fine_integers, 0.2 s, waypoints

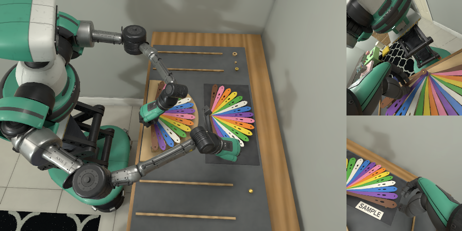R 726 -192 925, -1 22 -97, 100 0 -1, 21, tips 15 29 124, 24 65 125, 7 65 125, -10 40 66, -21 39 60. L 440 -65 888, 2 -7 -100, 99 13 1, 7, tips 15 -33 125, 24 -55 125, 6 -55 126, -10 -41 61, -21 -40 55. Base. Camera 557 -574 1768, -3 52 -85, 100 4 -1
72605,-19182,92505,-20987,-20989,-2272,2064,1491,2911,12428,2367,6470,12530,673,6480,12544,-997,4013,6591,-2109,3866,5966,44036,-6491,88850,20317,23185,-633,732,1493,-3288,12528,2398,-5511,12495,598,-5527,12568,-1015,-4115,6054,-2124,-3957,5531,0,0,0

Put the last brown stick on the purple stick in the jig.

72603,-19166,92506,-20988,-20989,-2270,2107,1504,2918,12429,2364,6483,12520,673,6472,12545,-1004,4017,6543,-2080,3862,5967,43979,-6564,88497,20370,23066,-729,0,1507,-4034,12331,2343,-5250,12401,571,-5091,12383,-1049,-4058,6104,-2035,-3902,5608,-9,-2,-1
